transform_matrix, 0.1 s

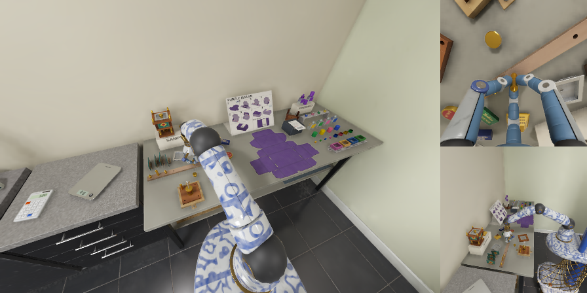R 628 129 50, -1 0 -100, 87 49 -1, 8, tips 0 -11 146, 11 6 146, -10 6 146. Base. Camera 19 129 759, 68 -19 -70, -27 -96 0
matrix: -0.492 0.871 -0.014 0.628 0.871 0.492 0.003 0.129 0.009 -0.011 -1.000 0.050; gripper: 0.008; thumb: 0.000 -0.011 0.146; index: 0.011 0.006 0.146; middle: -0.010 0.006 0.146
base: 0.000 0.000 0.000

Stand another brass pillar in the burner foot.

matrix: -0.499 0.866 -0.013 0.623 0.866 0.499 0.003 0.129 0.009 -0.010 -1.000 0.078; gripper: 0.000; thumb: 0.000 0.001 0.140; index: -0.004 -0.002 0.137; middle: 0.005 -0.003 0.136
